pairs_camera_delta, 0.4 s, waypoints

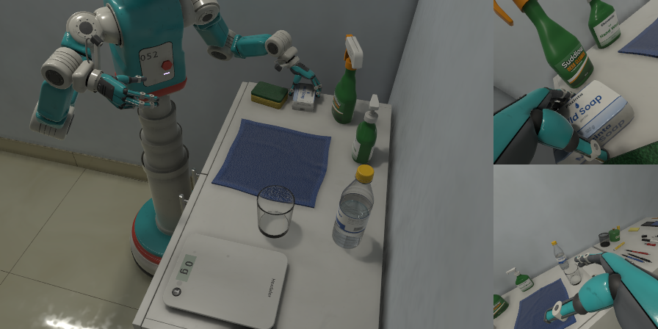R -190 -145 858, 85 -6 53, 43 67 -61, 63, tips 10 -8 81, 16 69 82, 4 70 83, -6 27 44, -14 26 40. L 170 -203 1282, 4 90 43, -96 -7 25, 63, tips 10 12 80, 14 -69 82, 3 -63 82, -8 -63 80, -19 -70 66. Camera 809, 1 -69 -72

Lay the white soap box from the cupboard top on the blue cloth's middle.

R: position x=+0 y=+0 z=+0 rotation rx=+0.0 ry=+0.0 rz=+0.0 thumb thumb_x=+0 thumb_y=+0 thumb_z=+0 index index_x=+0 index_y=+0 index_z=+0 middle middle_x=-1 middle_y=+0 middle_z=+0 ring ring_x=+0 ring_y=+0 ring_z=+0 little little_x=+0 little_y=+0 little_z=+0 | L: position x=+0 y=+0 z=+0 grip=-17 thumb thumb_x=+0 thumb_y=-27 thumb_z=+4 index index_x=-1 index_y=+11 index_z=+3 middle middle_x=+0 middle_y=+7 middle_z=+0 ring ring_x=+0 ring_y=+4 ring_z=+0 little little_x=+0 little_y=+2 little_z=+1
